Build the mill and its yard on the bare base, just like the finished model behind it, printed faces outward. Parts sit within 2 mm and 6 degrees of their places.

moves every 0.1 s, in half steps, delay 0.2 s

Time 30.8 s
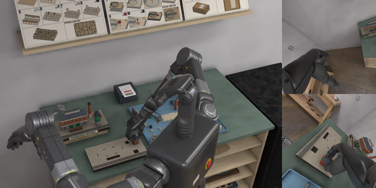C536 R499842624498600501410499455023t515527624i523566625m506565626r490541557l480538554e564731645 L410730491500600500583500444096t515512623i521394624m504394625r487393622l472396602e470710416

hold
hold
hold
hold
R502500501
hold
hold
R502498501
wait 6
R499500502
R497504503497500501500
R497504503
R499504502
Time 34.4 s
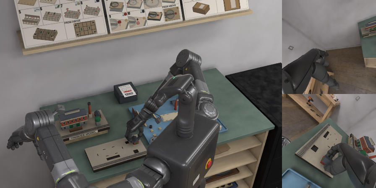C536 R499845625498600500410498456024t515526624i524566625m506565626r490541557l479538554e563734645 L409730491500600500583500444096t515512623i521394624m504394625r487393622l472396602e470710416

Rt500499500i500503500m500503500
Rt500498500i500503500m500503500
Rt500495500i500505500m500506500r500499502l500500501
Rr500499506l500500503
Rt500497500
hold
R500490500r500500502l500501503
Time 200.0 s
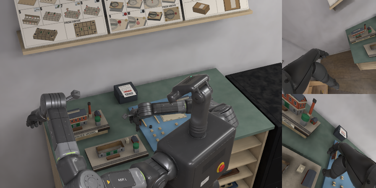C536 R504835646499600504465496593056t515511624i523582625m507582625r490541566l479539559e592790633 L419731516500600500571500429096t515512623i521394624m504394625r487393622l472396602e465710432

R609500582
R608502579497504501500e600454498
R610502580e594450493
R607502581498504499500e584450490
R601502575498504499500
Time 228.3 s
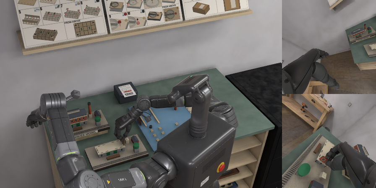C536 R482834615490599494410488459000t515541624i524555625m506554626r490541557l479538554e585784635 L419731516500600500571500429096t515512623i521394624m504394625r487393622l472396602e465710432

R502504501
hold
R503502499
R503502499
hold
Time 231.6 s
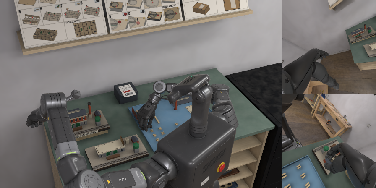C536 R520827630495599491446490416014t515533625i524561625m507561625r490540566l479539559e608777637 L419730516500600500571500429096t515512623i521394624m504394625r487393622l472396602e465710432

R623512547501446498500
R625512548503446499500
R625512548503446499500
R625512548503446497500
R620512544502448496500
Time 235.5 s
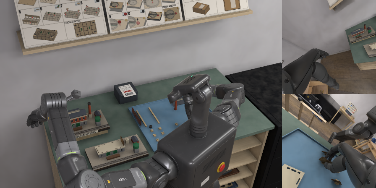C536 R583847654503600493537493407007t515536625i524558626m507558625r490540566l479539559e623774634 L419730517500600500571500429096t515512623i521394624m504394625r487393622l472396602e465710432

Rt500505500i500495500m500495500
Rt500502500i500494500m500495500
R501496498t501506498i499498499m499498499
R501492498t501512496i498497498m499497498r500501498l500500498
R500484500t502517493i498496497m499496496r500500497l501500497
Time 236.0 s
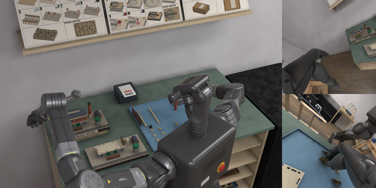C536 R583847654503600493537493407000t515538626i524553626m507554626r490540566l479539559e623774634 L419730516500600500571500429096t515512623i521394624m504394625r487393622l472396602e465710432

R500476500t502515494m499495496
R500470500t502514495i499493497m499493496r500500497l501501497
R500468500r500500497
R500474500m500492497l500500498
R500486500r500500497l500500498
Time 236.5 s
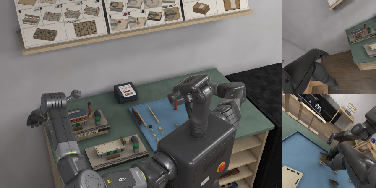C536 R583841654503600493537493407000t515541624i524554625m506555625r491540562l479540555e624772634 L419730517500600500571500429096t515512623i521394624m504394625r487393622l472396602e465710432

hold
hold
Rr499501498l501499500
hold
hold
Rr500500499l501499501
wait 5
R485496494500504500500
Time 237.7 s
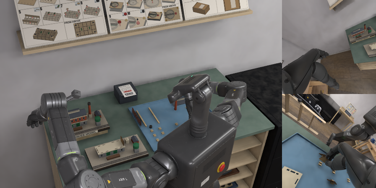C536 R583839654503600493537493407000t515541624i524554625m506554625r490540558l480538554e625771634 L419730517500600500571500429096t515512623i521394624m504394625r487393622l472396602e465710432

R470492488500508500500
R448488478500516500500
R431484473500522500500
R409480464499532502500
R390476457499538502500e466508510
R381476453499540502500e459508511
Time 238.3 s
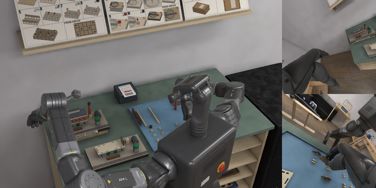C536 R572837649502600493525493403000t515541624i524554625m506554625r490540558l480538554e620773635 L419730517500600500571500429096t515512623i521394624m504394625r487393622l472396602e465710432

R377474451499542502500e455510509
R376474449499542502500e456514506
R376474449499544502500e452514506
R376474449499544502500e450514505
R377474451498544504500e448510504
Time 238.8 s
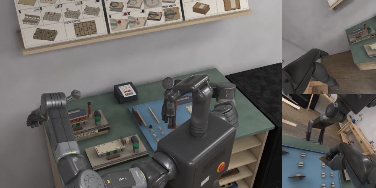C536 R541831637499600493489492401000t515541624i524554625m506554625r490540558l480538554e609776637 L419730517500600500571500429096t515512623i521394624m504394625r487393622l472396602e465710432

R377474451498542504500
R377474451500542504500
R377474451501542503500
R376474449501544503500
R376476450501544503500e426498495
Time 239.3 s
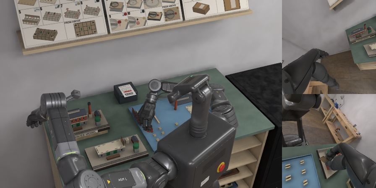C536 R509825624495600493454491412000t515541624i524554625m506554625r490540558l480538554e593779637 L419731516500600500571500429096t515512623i521394624m504394625r487393622l472396602e465710432

R377480451500542504500e423494492
R376492450500544504500
R380508450501542503500
R383518453501542503500
R392524457503538503500
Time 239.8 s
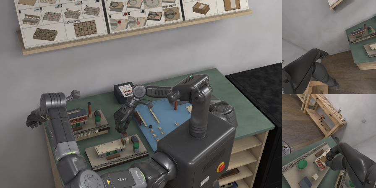C536 R477821612492600495425490435000t515541624i524554625m506554625r490540558l480538554e572779634 L419731516500600500571500429096t515512623i521394624m504394625r487393622l472396602e465710432

R411528465503532503500
R428530470503526503500
R455532483501518503500
R475534492501510503500e476510484
R492530499
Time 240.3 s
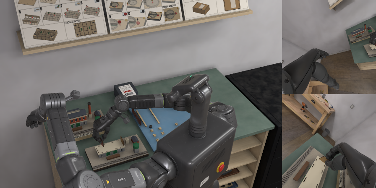C536 R453827602490599498410490458000t515541624i524554625m506554625r490540558l480538554e556782626 L419731516500600500571500429096t515512623i521394624m504394625r487393622l472396602e465710432

R500520500502502501500
R503510499
hold
hold
hold
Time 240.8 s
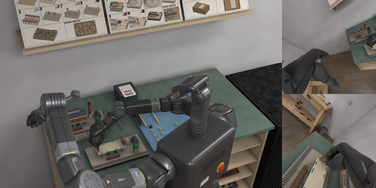C536 R451833601490599499408490461000t515541624i524554625m506554625r490540558l480538554e554783625 L419731517500600500571500429096t515512623i521394624m504394625r487393622l472396602e465710432

hold
hold
R504496502
R506496502
hold
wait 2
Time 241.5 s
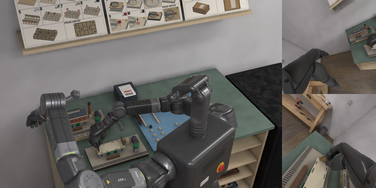C536 R452833601490599499408490461000t515541624i524554625m506554625r490540558l480538554e555783625 L419731516500600500571500429096t515512623i521394624m504394625r487393622l472396602e465710432

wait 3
R502500501
R500504500502502501500
R500506500
R500504500
hold
R501500503
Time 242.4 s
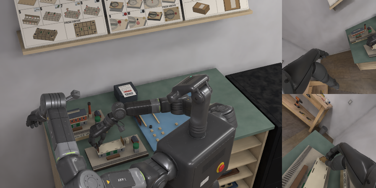C536 R451834601490599500408490462000t515541624i524554625m506554625r490540558l480538554e554783624 L419731516500600500571500429096t515512623i521394624m504394625r487393622l472396602e465710432

R501502503
R502502501
R503502499
R504502500
hold
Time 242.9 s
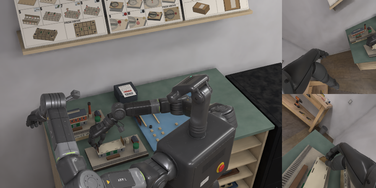C536 R451835602490599500408490462000t515541624i524554625m506554625r490540558l480538554e554784624 L419731516500600500571500429096t515512623i521394624m504394625r487393622l472396602e465710432

hold
hold
hold
hold
hold
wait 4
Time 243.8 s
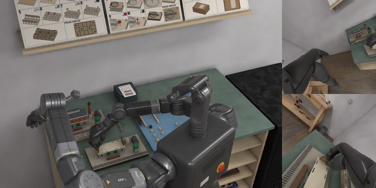C536 R451835602489599500408490462000t515541624i524554625m506554625r490540558l480538554e554784624 L419731516500600500571500429096t515512623i521394624m504394625r487393622l472396602e465710432

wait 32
Rt501508497i499496498m500496498l500500501
Rt500501500i500499500m500499500l500500501
Rt500499500i500501500m500501500l501500500
Rt500499500i500502500m500502500l501500500
Rt500498500i500503500m500503500
Rt500498500i500503500m500503500
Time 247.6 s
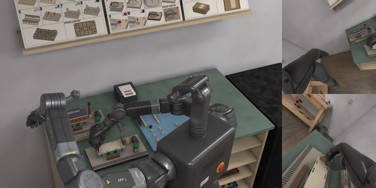C536 R451835602489599500408490462001t515539625i524556625m507556626r490540558l479538554e554784624 L419731516500600500571500429096t515512623i521394624m504394625r487393622l472396602e465710432

Rt500493500i500506500m500506500r500500502l500500502
Ri500504500m500504500r500500504
Rl500501504
R503498499r500501504l500500503
R503492499r500500504l500500503
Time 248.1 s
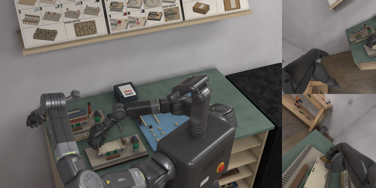C536 R451836602490599500408490462014t515533625i524561625m507561625r490540561l479538556e554784624 L419731516500600500571500429096t515512623i521394624m504394625r487393622l472396602e465710432

R503476499i499500500r500500503
R507458505500502500500l500501501
R517444511500508500500r500500502
R538446524500520500500
R560460542500534500500
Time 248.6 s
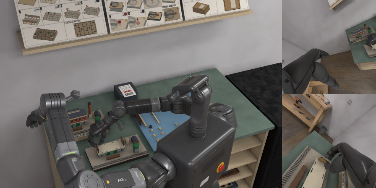C536 R452829602490599500407490464014t515532625i523561625m507561625r490540565l479539559e556781626 L419731516500600500571500429096t515512623i521394624m504394625r487393622l472396602e465710432

R584482559500546500500
R603494571499556497500
R612498579499564497500
R613500582498566499500e604498521
R613504582498566499500
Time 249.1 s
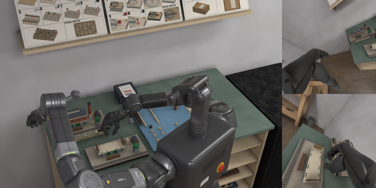C536 R473824618491600504401491504014t515532625i523561625m507561625r490540566l479539559e578780635 L419730517500600500571500429096t515512623i521394624m504394625r487393622l472396602e465710432

R613506582498566499500
R615508583498566499500
R615508583499568497500
R615508583499568497500
R615508583501566498500e572484493
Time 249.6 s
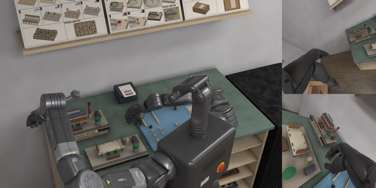C536 R502825638494600507419491558014t515532625i523561625m507561625r490540566l479539559e602780637 L419731516500600500571500429096t515512623i521394624m504394625r487393622l472396602e465710432

R614508584500566500500e568480492
R613510584498566499500e562480491
R613510584498566499500e554482490
R613508582498566499500
R613506582500566500500
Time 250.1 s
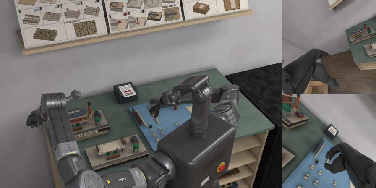C536 R530827660498600508465492593014t515532625i523561625m507561625r490540566l479539559e620776634 L419731516500600500571500429096t515512623i521394624m504394625r487393622l472396602e465710432

R611508581500566500500
R611508583500566500500
R613506584498566499500
R613506584498566499500e514486497
R611506581500564500500e506488500
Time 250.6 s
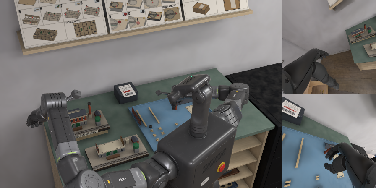C536 R559829681502600507522493597014t515532625i523561625m507561625r490540566l479539559e629772632 L419730516500600500571500429096t515512623i521394624m504394625r487393622l472396602e465710432

R613506582503566499500e499494502
R613506584502566501500
R606506579500562500500
R601508575500560500500
R588510565500552500500
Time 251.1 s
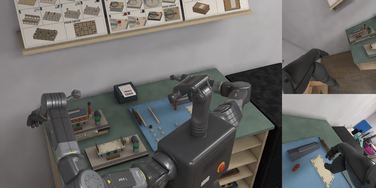C536 R588831701505600505571493570014t515532625i523561625m507561625r490540566l479539559e628771632 L419730517500600500571500429096t515512623i521394624m504394625r487393622l472396602e465710432

R573516554503544499500
R551522539503530499500
R526528520501516498500
R508522508
R500512500
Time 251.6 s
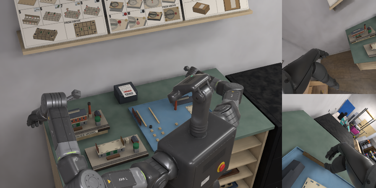C536 R605836713506600503591494542014t515532625i523561625m507561625r490540566l479539559e619775635 L419730517500600500571500429096t515512623i521394624m504394625r487393622l472396602e465710432

hold
R498498499502500501500
R498498499
hold
hold
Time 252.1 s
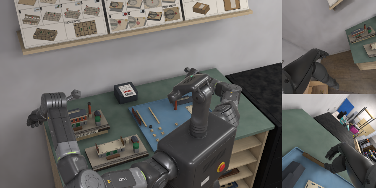C536 R605838714506600503591493541014t515532625i523561625m507561625r490540566l479539559e618776635 L419730517500600500571500429096t515512623i521394624m504394625r487393622l472396602e465710432

hold
hold
hold
hold
hold
R497498497
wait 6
R498512499
R496526500500498500500
R496534500
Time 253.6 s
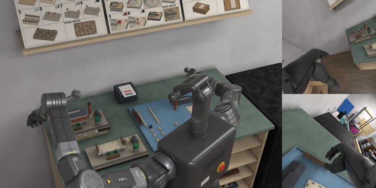C536 R604838713506600503591493541014t515532625i523561625m507561625r490540566l479539559e618776634 L419730517500600500571500429096t515512623i521394624m504394625r487393622l472396602e465710432

R498530499
R500524500
R501516498
R501506498
hold
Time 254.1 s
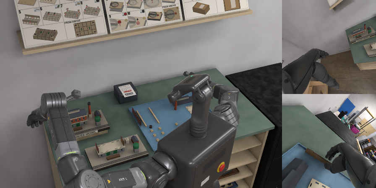C536 R604846714506600503590493542014t515532625i523561625m507561625r490540566l479539559e616780634 L419730517500600500571500429096t515512623i521394624m504394625r487393622l472396602e465710432

hold
Rt500504500i500498500m500497500
Rt500506500i500496500m500494500
Rt500506500i500496500
Rt500506500i500495500m500494500
Rt500506500i500495500m500494500
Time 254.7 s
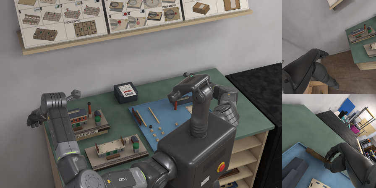C536 R604847713506600503590493542007t515536625i523559625m507558626r490540566l479539559e616780634 L419730517500600500571500429096t515512623i521394624m504394625r487393622l472396602e465710432

Ri500495500
Rt500503499i500498500m499498499
R498494499t501508497i500498499m499497498r500500499
R498490499t501513495i499496498m499495497r500500497l500500498
R500480500t502516494i499495497m499493496l501500497
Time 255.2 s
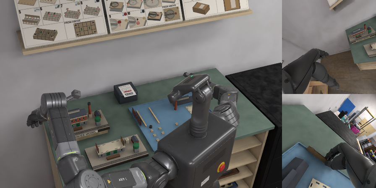C536 R604846713506600503590493542000t515539626i524555626m506553626r490540566l479539559e616780634 L419730517500600500571500429096t515512623i521394624m504394625r487393622l472396602e465710432

R501472498i498494497r500500497
R501466498r500500497l501501497
R499468497t501514495e508482506
R500480500r500500497l500500498
R500490500i499493498r500500497l500500498
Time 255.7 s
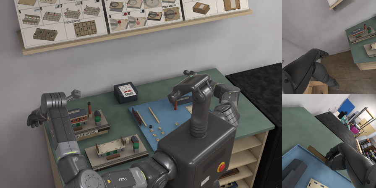C536 R604841713506600503590493542000t515541625i523555625m506553625r490540562l479540556e618777635 L419730517500600500571500429096t515512623i521394624m504394625r487393622l472396602e465710432

hold
Rr500501497l500501498
hold
Rl501499501
Rl501499501
